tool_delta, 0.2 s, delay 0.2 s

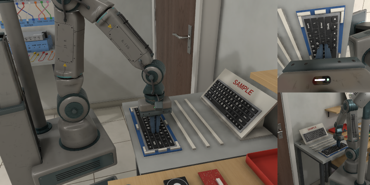R 37 493 699, 0 100 0, -98 0 -18, 5. Base. Camera 518, -2 44 90, 100 5 0

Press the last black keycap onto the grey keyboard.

R478489485500500479521 B500500500
